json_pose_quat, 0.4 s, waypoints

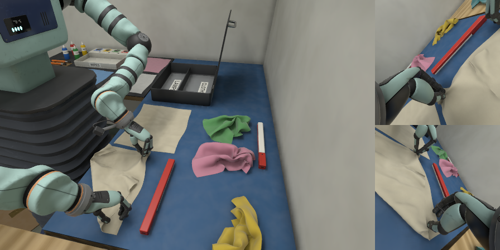R 401 -268 18, 0 0 -100, 75 66 0, 19, tips 12 23 104, 18 56 105, 4 55 105. L 386 -42 28, 3 0 -100, -100 -3 -3, 0, tips 12 -33 104, 18 -39 105, 6 -38 105. Base. Camera 662 -528 527, -21 79 -58, 97 25 0
{"right": {"position": [0.401, -0.268, 0.018], "rotation": [0.002, 0.409, 0.912, -0.001], "gripper": 0.019, "thumb": [0.012, 0.023, 0.104], "index": [0.018, 0.056, 0.105], "middle": [0.004, 0.055, 0.105]}, "left": {"position": [0.386, -0.042, 0.028], "rotation": [0.010, -0.718, 0.696, -0.009], "gripper": 0.000, "thumb": [0.012, -0.033, 0.104], "index": [0.018, -0.039, 0.105], "middle": [0.006, -0.038, 0.105]}, "base": [0.000, 0.000, 0.000]}

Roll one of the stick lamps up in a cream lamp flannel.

{"right": {"position": [0.402, -0.266, 0.016], "rotation": [0.000, 0.313, 0.950, -0.001], "gripper": 0.032, "thumb": [0.012, 0.017, 0.104], "index": [0.018, 0.062, 0.105], "middle": [0.004, 0.062, 0.105]}, "left": {"thumb": [0.015, -0.053, 0.095], "index": [0.016, -0.026, 0.098], "middle": [0.004, -0.032, 0.102]}}
